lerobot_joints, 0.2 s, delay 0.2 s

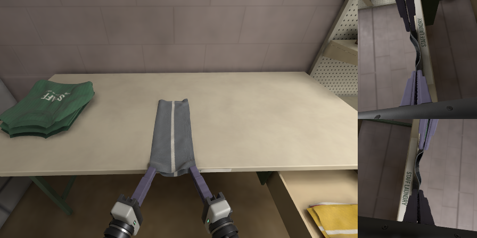R joints 16 35 -74 104 -77 -50 19, 484 -49 836, 94 34 0, 0 0 100, 3. L joints 1 35 -55 106 -85 -38 20, 480 90 835, 95 -32 0, 0 0 -100, 3. Torso joints 357. Base. Head 0 40. Camera 155 0 1336, 77 0 -64, 0 -100 0
{"right_j1.pos": 16.2, "right_j2.pos": 34.5, "right_j3.pos": -73.9, "right_j4.pos": 103.8, "right_j5.pos": -76.6, "right_j6.pos": -50.3, "right_j7.pos": 18.7, "right_grip.pos": 2, "left_j1.pos": 0.9, "left_j2.pos": 35.2, "left_j3.pos": -54.9, "left_j4.pos": 106.4, "left_j5.pos": -84.9, "left_j6.pos": -38.5, "left_j7.pos": 19.9, "left_grip.pos": 2, "t1.pos": 356.7, "forward.pos": 0.0, "left.pos": 0.0, "turn_left.pos": 0.0, "pan.pos": 0.0, "tilt.pos": 39.9}

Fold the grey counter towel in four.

{"right_j1.pos": 21.7, "right_j2.pos": 40.7, "right_j3.pos": -72.7, "right_j4.pos": 117.4, "right_j5.pos": -50.6, "right_j6.pos": -47.4, "right_j7.pos": 2.4, "right_grip.pos": 0, "left_j1.pos": 6.6, "left_j2.pos": 44.2, "left_j3.pos": -54.3, "left_j4.pos": 119.3, "left_j5.pos": -51.5, "left_j6.pos": -33.8, "left_j7.pos": -0.2, "left_grip.pos": 4, "t1.pos": 356.8, "forward.pos": 0.0, "left.pos": 0.0, "turn_left.pos": 0.0, "pan.pos": 0.0, "tilt.pos": 39.7}
